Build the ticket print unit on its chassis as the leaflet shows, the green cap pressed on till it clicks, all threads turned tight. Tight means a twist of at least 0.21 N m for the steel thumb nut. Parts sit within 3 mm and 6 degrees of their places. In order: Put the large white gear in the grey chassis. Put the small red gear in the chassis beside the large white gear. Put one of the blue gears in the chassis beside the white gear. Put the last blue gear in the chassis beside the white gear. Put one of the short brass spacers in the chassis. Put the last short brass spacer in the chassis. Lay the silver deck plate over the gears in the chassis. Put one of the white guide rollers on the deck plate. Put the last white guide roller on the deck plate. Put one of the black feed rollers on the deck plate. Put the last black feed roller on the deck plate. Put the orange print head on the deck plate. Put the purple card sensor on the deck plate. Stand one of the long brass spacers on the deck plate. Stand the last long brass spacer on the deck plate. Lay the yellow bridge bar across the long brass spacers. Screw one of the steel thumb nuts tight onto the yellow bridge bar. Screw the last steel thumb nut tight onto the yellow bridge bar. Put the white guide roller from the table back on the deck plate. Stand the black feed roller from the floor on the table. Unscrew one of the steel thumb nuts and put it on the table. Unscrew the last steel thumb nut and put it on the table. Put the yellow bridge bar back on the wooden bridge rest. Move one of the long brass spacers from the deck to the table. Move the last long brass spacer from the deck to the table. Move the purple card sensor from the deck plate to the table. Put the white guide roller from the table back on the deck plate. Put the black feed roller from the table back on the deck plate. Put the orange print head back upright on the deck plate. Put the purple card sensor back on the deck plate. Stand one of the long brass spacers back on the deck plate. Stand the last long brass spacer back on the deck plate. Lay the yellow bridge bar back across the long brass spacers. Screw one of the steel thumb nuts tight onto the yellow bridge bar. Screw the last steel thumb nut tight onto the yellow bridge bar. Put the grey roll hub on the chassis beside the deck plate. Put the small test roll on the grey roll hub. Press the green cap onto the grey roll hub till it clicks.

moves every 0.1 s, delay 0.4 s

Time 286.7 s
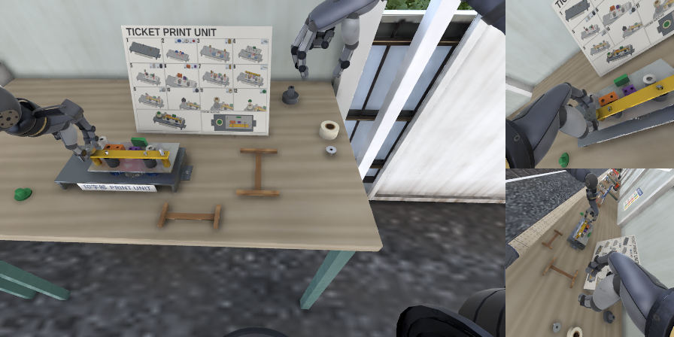C550 R531558362500600500401500510045t515517624i523576625m507576625r490541566l479539560e605540312 L400603354500600500511500401022t515471624i524435625m507434625r490460562l479461556e369570257 E486550

L498501501
hold
Lt503474490i498513496m500514494r499499498l500499499
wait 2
L498501500500509500500t502475491i497512496m499513495r500498499l500500499
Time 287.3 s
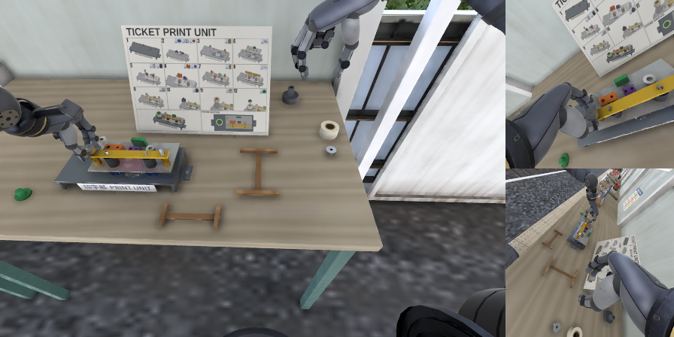C550 R531558362500600500401500510045t515517624i523576625m507576625r490541566l479539560e605540312 L400603354500600500511500401021t515471624i524436625m506434625r490459557l478459552e369570257 E486550

L498501499500517500500
L498501499500521500500
L498501500500522500500
L498501500500522500500
L498501500500520500500t499475491i498514496
L498501500500513499500
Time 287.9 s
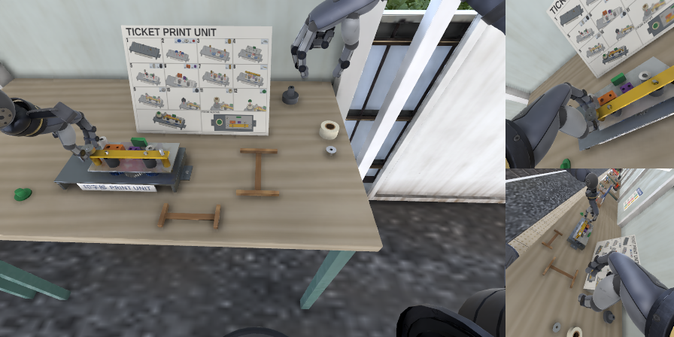C550 R531558362500600500401500510045t515517624i523576625m507576625r490541566l479539560e605540312 L400603354500600500500500400021t516471624i524435625m506434625r490457556l478458551e368569256 E486550

hold
Lt497476491
hold
L499501500499502500500t496477491m500512495
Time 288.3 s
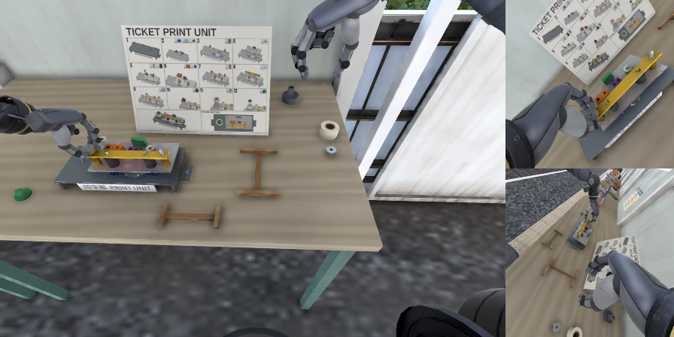C550 R531558362500600500401500510045t515517624i523576625m507576625r490541566l479539560e605540312 L400603354499600500469500405021t518471624i523434625m506435625r490457555l478458551e368570256 E486550

L499501500499511500500
L498501500500521500500
L498501500500526500500
L499501500500525500500t497478492
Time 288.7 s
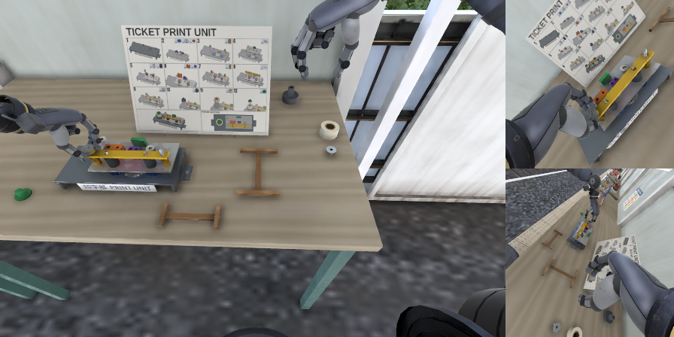C550 R531558362500600500401500510045t515517624i523576625m507576625r490541566l479539560e605540312 L400603354500600501465501406021t518470624i523434625m506435625r490457555l478458551e368570256 E486550

L499501501500516500500
hold
Lt497478492i499514495
hold
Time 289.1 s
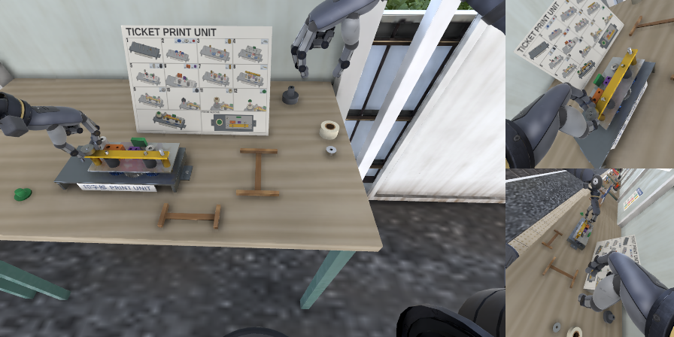C550 R531558362500600500401500510045t515517624i523576625m507576625r490541566l479539560e605540312 L400603354500600500443500418021t516470624i523434626m506435625r490457555l478458551e370570259 E486550

L498501500500502500500
L498501500500511500500i498513496
L498501501500521500500
L498501501500526500500
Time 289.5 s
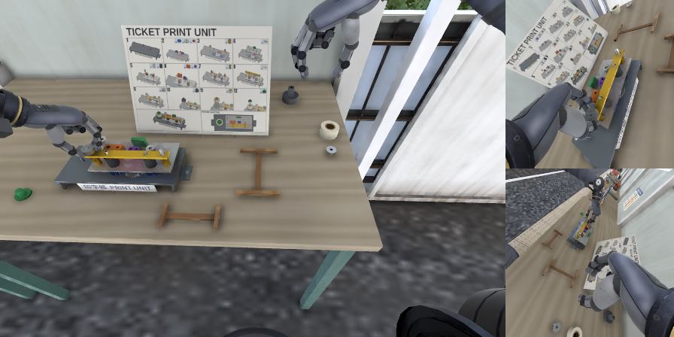C550 R531558362500600500401500510045t515517624i523576625m507576625r490541566l479539560e605540312 L400603354500600500433500426021t515471624i523434625m506435625r490457555l478458551e371571262 E486550

L499501500500525500500
L499501500499516500500
Lt494477491i498515495
hold
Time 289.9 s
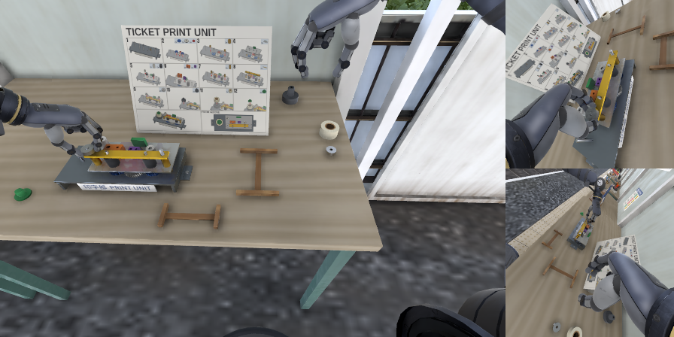C550 R531558362500600500401500510045t515517624i523576625m507576625r490541566l479539560e605540312 L399603354500600501422500437021t516471624i524434625m505435625r490457555l478458551e373571265 E486550

hold
L499501500500511500500
L499501500500522500500
L499501500500527500500
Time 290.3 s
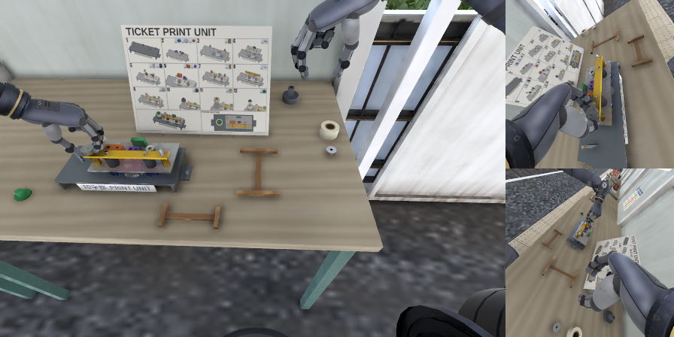C550 R531558362500600500401500510045t515517624i523576625m507576625r490541566l479539560e605540312 L399603354500600500410500456021t517471624i524434625m505436625r490457555l478458551e376570270 E486550

L499502499499526500500
L499501498499517500500t501479493i497517495m501508497
Lt507483495m501505498
Lt513482495i498514496m500507497
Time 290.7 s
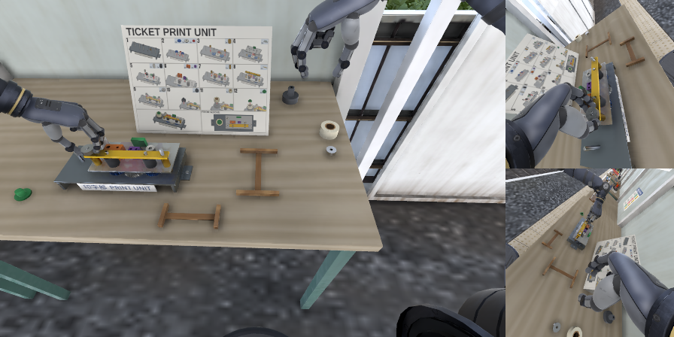C550 R531558362500600500401500510045t515517624i523576625m507576625r490541566l479539560e605540312 L400603355500600500406500465021t517471624i524434625m505436625r490457555l478458551e379569274 E486550

Lt513485497i499512497m500506498
Lt510490498i499509498m500504499
L497501495t503497499i499504499m500501499
Lt499501499i499500499m500499499
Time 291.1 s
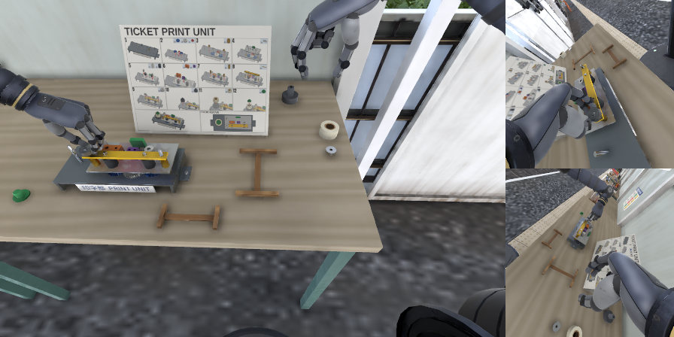C550 R531559361500600500401500510045t515517624i523576625m507576625r490541566l479539560e605540311 L400603355501600501400501494010t503464621i524436625m506442623r490457555l478458551e384566280 E486550

L497502496t500502499i499498499m500498499
Lt502503500i500497500m500498500
Lt503503500i500496500m500498499
L497503500499496501500t510509503i500495500m500492500r500502504l501501504
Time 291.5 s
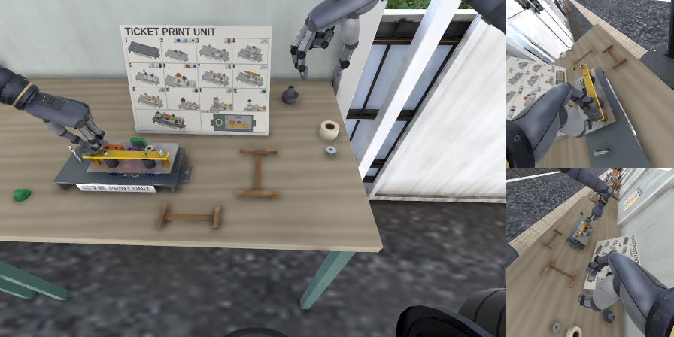C550 R531558361500600500401500510045t515517624i523576625m507576625r490541566l479539560e605540311 L400603355501600501400501494012t503464621i524435626m506441624r490457555l478458551e384566280 E486550

L498503500499479501500t513510503i500496500m501491500l500501503e481505478
L498503500500460501500t514510503m501492501r500502507l501502505
L498502500501451500500t506504501m500498501r500501504l500501503
L498502500501449499500t501500500r500500504l500500503
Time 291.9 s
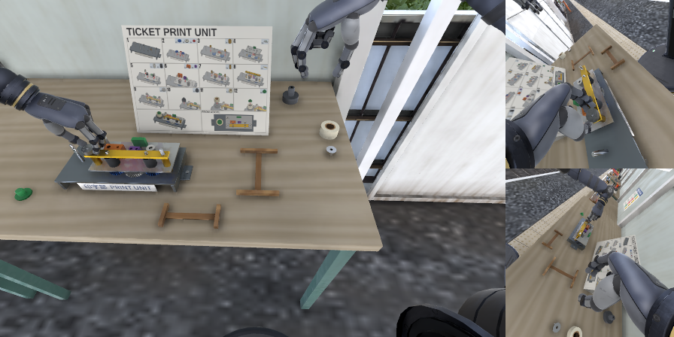C550 R531558362500600500401500510045t515517624i523576625m507576625r490541566l479539560e605540312 L400603355501600501400501494020t500469621i523433625m506436624r490457555l478458551e385566281 E486550

L499502501501450499500r500500502l500500503
L500502501501453499500r500500502l501500502
L500501501501469499500r500500502e491494485
Ll501500501
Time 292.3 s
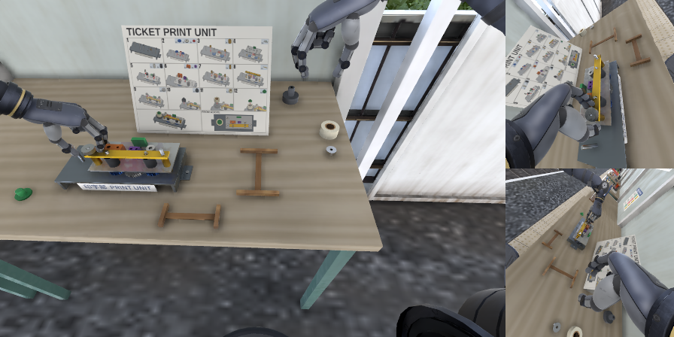C550 R532558362500600500401500510045t515517624i523576625m507576625r490541566l479539560e605540313 L400603355498600500414498449038t516480624i523428625m507426625r490459562l478461556e375570269 E486550

Lr500501501
hold
L498502501
hold
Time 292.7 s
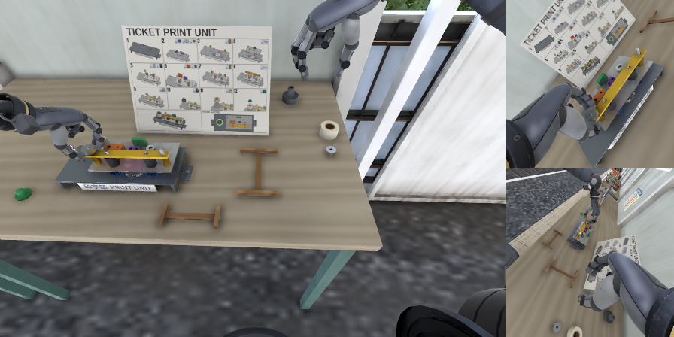C550 R532558362500600500401500510045t515517624i523576625m507576625r490541566l479539560e605540313 L400603355499600500458500409036t515479624i523428625m506427625r490459565l478461558e369570258 E486550

Lt500494500i500507500m500507500
Lt500499500i500501500m500501500
Lt501489498i500505499m500505498r500499498l500500499
Lt500497500i500505500m500505500r500499500l500501500
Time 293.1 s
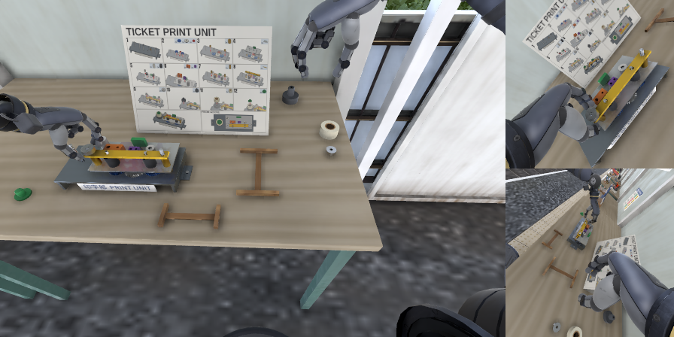C550 R531558362500600500401500510045t515517624i523576625m507576625r490541566l479539560e605540312 L400603354500600501462500408036t515479624i523428625m506427625r490460566l479461559e368569257 E486550

Lt500498501i500504501m500504501r500500501l500500501
Li499500500m500499500l500500501
Lt501486496i499505497m500504497r500500498l500500499
Lt503474491i499511496m500510495r500500497l501500497
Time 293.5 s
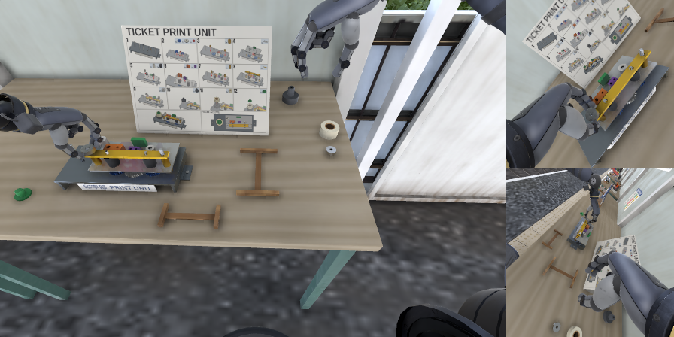C550 R531558362500600500401500510045t515517624i523576625m507576625r490541566l479539560e605540312 L400603354500600500462500408026t515473623i524432625m506432624r490460565l479461559e368569257 E486550

Lt504471488i499514496m499513495r500500497
Lt503471489i498516496m499515495r500500497l501499497
Li497516495r500500497
Lr500500497l500500498
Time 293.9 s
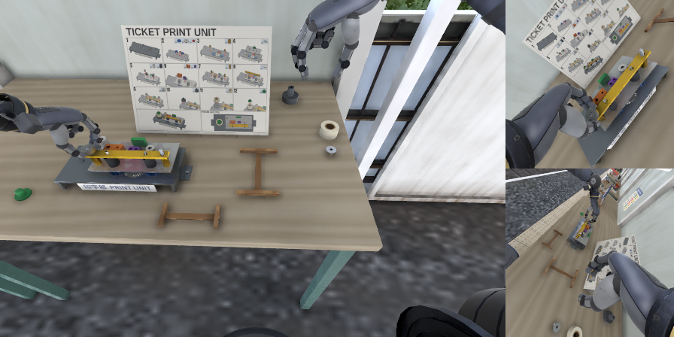C550 R531558362500600500401500510045t515517624i523576625m507576625r490541566l479539560e605540312 L400603354500600500462500408023t515471624i523434625m506433624r490460565l479461559e368569257 E486550

Lt504471488r500500497l500500498
L498502501500504500500
L498502500499513500500t504472489i498514496m500513495r500499497l500499498
L498502499499521500500
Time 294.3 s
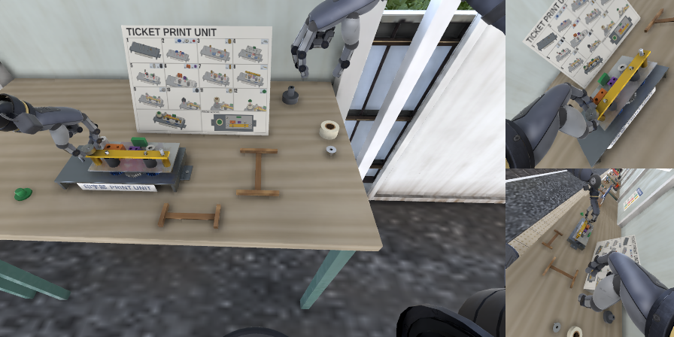C550 R531558362500600500401500510045t515517624i523576625m507576625r490541566l479539560e605540313 L400603354500600501461500408021t515471624i524435625m505435625r490460561l479460555e368569257 E486550

L498502500500524500500
L498502500500525500500t500474490i498516495r499499499l500499498
L499502499499525500500
L499502499499525500500t495476490m501510495r500499499
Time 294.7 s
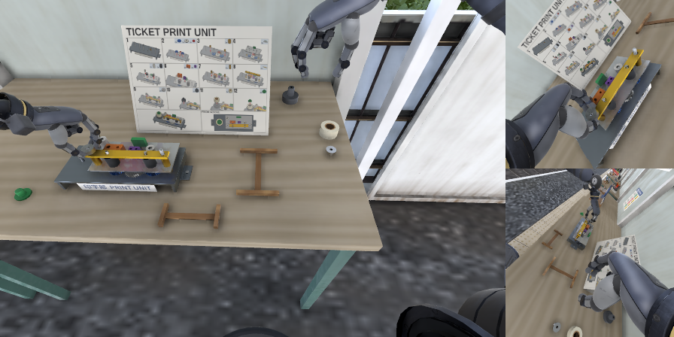C550 R531558362500600500401500510045t515517624i523576625m507576625r490541566l479539560e605540312 L400603354499600500450500413021t517470624i523434625m505435625r490459558l479460553e369569258 E486550

L499502499499525500500t492476491m501509496r500499499
L500502498500521500500t489477491
L498502500500511500500i499513495m501511495
hold
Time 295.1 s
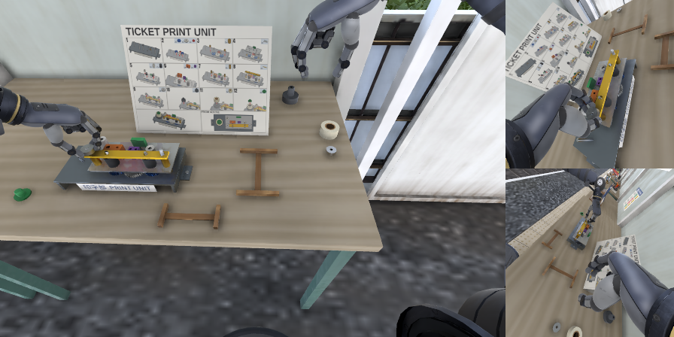C550 R531558362500600500401500510045t515517624i523576625m507576625r490541566l479539560e605540312 L399603354500600501423500436020t523469624i523433626m504437624r490458557l478459551e372570263 E486550

Lt489478491i499512496m501513495r500499500
Lt489476490i498513496m500514495
Lt495487496i499507498m500508497
L497502503t500499500i500499500m500501500r500501500
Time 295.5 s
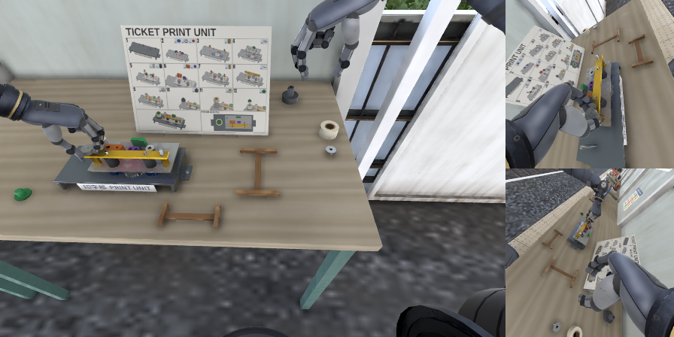C550 R531558362500600500401500510045t515517624i523576625m507576625r490541566l479539560e605540312 L400603354500600500411500455019t522469623i524436625m505434625r490458556l478458551e375570269 E486550

Lt502502500i500496500m500500499
Lt501503500i500496500m500498499
Lt500504500i500496500m500497499
Lt498507500i500495500m500495500r500500502l500501501
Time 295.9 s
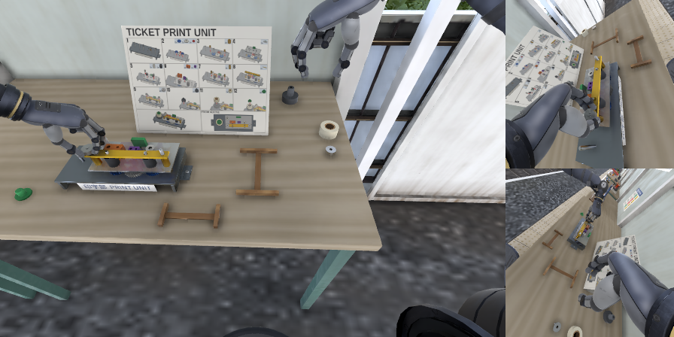C550 R531558362500600500401500510045t515517624i523576625m507576625r490541566l479539560e605540313 L400603354500600500411500455018t520468623i524438624m505433625r490457556l478458551e375570270 E486550

L499502501500493500500t495507501i500495501r500501504l500501503
L499502501500477500500t494505501m501499501l501502506e487498481
L498502500500465500500r500501506
L498502499500460500500t497500500l500500503
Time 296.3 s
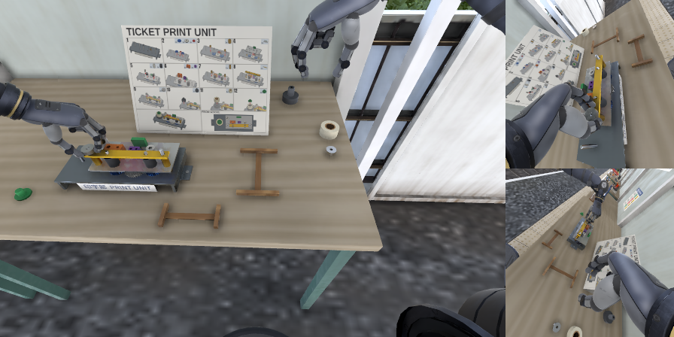C550 R531558362500600500401500510045t515517624i523576625m507576625r490541566l479539560e605540312 L400603354500600500411500455027t523473624i524432625m505430624r490458556l478459551e376570270 E486550

L499502500500460499500t498500500r500501505l500500503
L500502501500460499500r500500502l500500502
L500502502501467500500r500500502
L500501502501482500500l500500501
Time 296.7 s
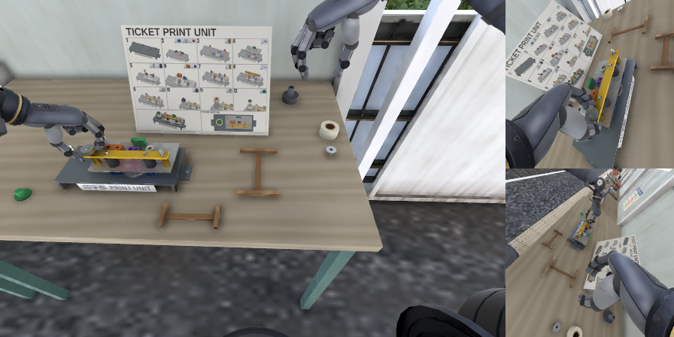C550 R531558362500600500401500510045t515517624i523576625m507576625r490541566l479539560e605540312 L400603354499600500432499426036t517479625i524428626m506428625r490459562l479461556e371569263 E486550

hold
hold
hold
L498502501
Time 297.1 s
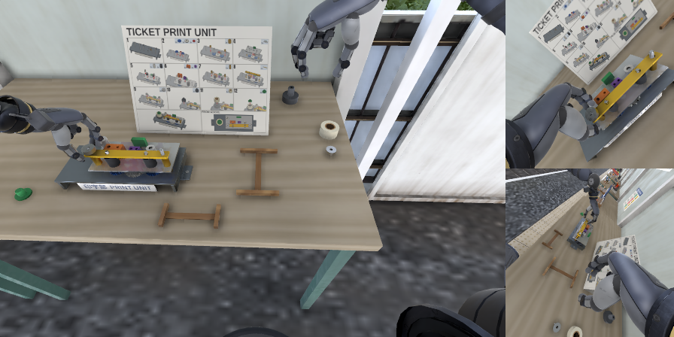C550 R531558362500600500401500510045t515517624i523576625m507576625r490541566l479539560e605540313 L400603354499600501477500403036t515479624i524428626m506428625r490460566l478461559e368569256 E486550

Lt500496500i499504500m500504500
Lt500495500i499506500m500505500
Lt500495500i500506500m500505500
Lt500495500i500506500m500505500
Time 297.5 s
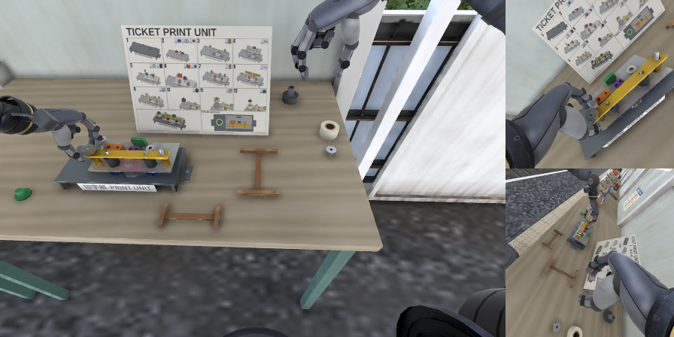C550 R531558362500600500401500510045t515517624i523576625m507576625r490541566l479539560e605540312 L400603354499600500479500402036t515479624i524428626m506428625r490460566l478461559e368569256 E486550

Lt500496500i500501500m500501500
Lt500496499i499504499m500503499
Lt501484495i499510497m500508497r500500498l501500498
Lt503473490i498516495m499514494r500500497
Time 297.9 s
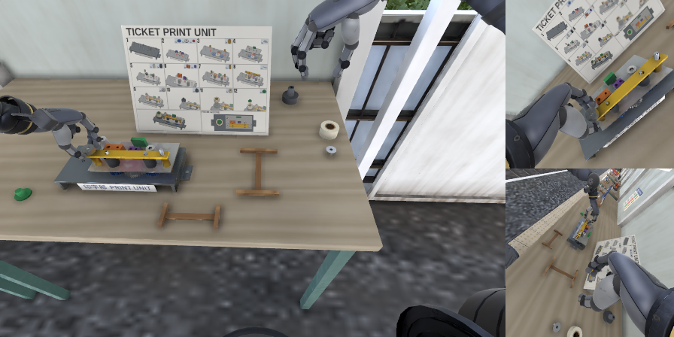C550 R531558362500600500401500510045t515517624i523576625m507576625r490541566l479539560e605540312 L400603354499600500479500402027t515474625i524433626m506432626r490460566l478461559e368569256 E486550

Lt503469488i498518494m499516493l501500497
Lt503469488i497518494m499517493r500500497
Lt501476492i498513496m500513495r500500497l501500498
Lt501480494i498511497m500512496r500500497l500500498
Lt501478492i498512496r500500497l500500498
L498502500500501500500t501482494i498509497m500510496l500500498
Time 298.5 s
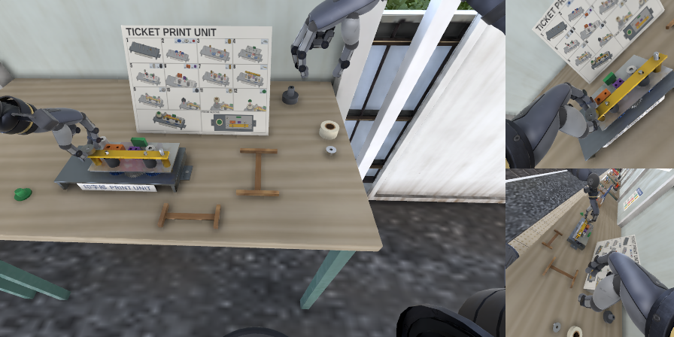C550 R531558362500600500401500510045t515517624i523576625m507576625r490541566l479539560e605540312 L400603354500600500479500402021t516471624i524435625m506434625r490460564l479461557e368569256 E486550

L498502500500509500500t501481494i497510497m500511496r500499497l500499498
L497502500499518500500t501480493i497511496m500512495l500499498
L497502500499524499500t500478492i498513496m500513495
L498502500500525499500t499477492r499499499l500499499
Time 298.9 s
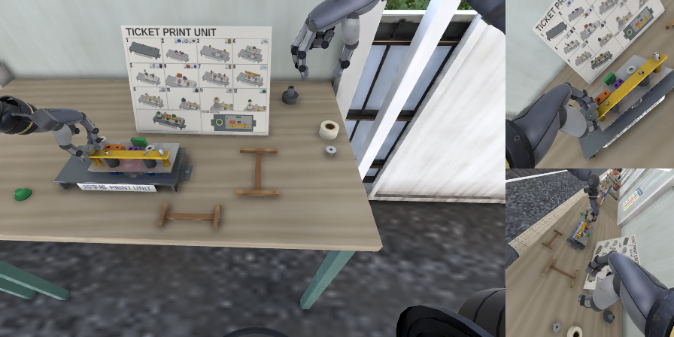C550 R531558362500600500401500510045t515517624i523576625m507576625r490541566l479539560e605540312 L400603354499600500479500402021t516471624i525436626m506434625r491460560l479461554e368569256 E486550

L499502499500525500500t498475491i498516495m500513495r499499499
L499502499500525500500l500499499
L499502499499525500500t496477492r500499499
L500502499499525500500m500511496
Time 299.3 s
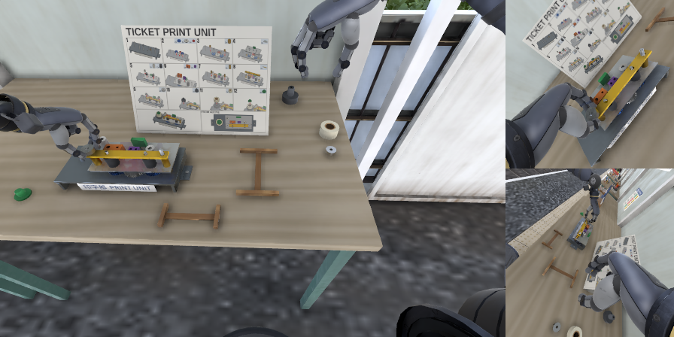C550 R531558362500600500401500510045t515517624i523576625m507576625r490541566l479539560e605540312 L400603354500600500458500409021t518471624i524434626m506435625r491459557l479460552e368569257 E486550

L500502498499517500500t493478492m500510496r500499499
Lt491479493i497516495m500508497
L499502499500503500500t490480493i497513496m501510496
Lt492481493i498512496
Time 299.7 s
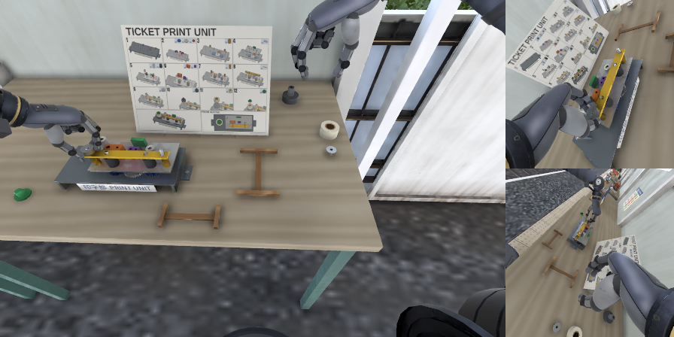C550 R531558362500600500401500510045t515517624i523576625m507576625r490541566l479539560e605540312 L399603354500600501433500426020t520470624i525433626m506436625r490458557l478458551e371570262 E486550

L497502501t493482493i498511496
Lt495485495i498509497m500510496
L498502501t497494499i499503500m500504499
Lt500501500i500499500m500499500
